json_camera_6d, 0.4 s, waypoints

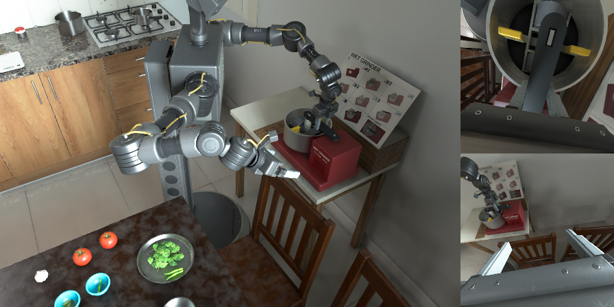R 161 31 1171, 70 15 70, 54 52 -66, 110. L 417 -130 1753, -2 70 71, 87 -33 36, 37. Base. Camera 1314, -1 -74 -67
{"right": {"position": [0.161, 0.031, 1.171], "rotation": [0.466, -0.838, -0.284, 0.541, 0.524, -0.658], "gripper": 0.110}, "left": {"position": [0.417, -0.130, 1.753], "rotation": [-0.488, -0.630, 0.604, 0.873, -0.332, 0.358], "gripper": 0.037}, "base": [0.000, 0.000, 0.000]}

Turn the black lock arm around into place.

{"right": {"position": [0.161, 0.031, 1.171], "rotation": [0.466, -0.838, -0.284, 0.541, 0.524, -0.658], "gripper": 0.110}, "left": {"position": [0.417, -0.122, 1.759], "rotation": [-0.482, -0.634, 0.605, 0.876, -0.329, 0.353], "gripper": 0.000}, "base": [0.000, 0.000, 0.000]}
